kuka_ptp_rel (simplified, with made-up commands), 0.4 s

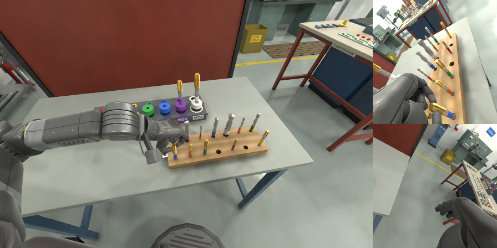R joints -39 87 91 102 92 -102 10, 327 -509 354, 0 0 -100, 100 0 0, 96, tips 15 -12 123, 21 106 124, 4 106 125, -13 107 122, -28 104 102. L joints 63 56 -66 138 56 -69 37, 354 106 95, 3 -3 -100, -73 68 -5, 4, tips 17 -31 107, 19 -58 109, 6 -43 74, -10 -40 66, -21 -39 60. Torso joints 290. Base. Head 11 46. Camera 90 13 528, 65 13 -75, 18 -98 -1

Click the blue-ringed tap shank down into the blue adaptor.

L: PTP_REL {A1 0.24, A2 -0.02, A3 0.15, A4 0.00, A5 0.34, A6 -0.16, A7 -0.02}
L: GRIP(0.0)
L: SET_thumb({thumb_x 2.0, thumb_y -13.3, thumb_z -7.8})
L: SET_index({index_x 2.8, index_y 12.1, index_z -8.9})
L: SET_middle({middle_x 0.0, middle_y 0.2, middle_z -2.6})
L: SET_ring({ring_x 0.1, ring_y 0.0, ring_z -2.6})
L: SET_little({little_x 0.2, little_y -0.1, little_z -3.0})
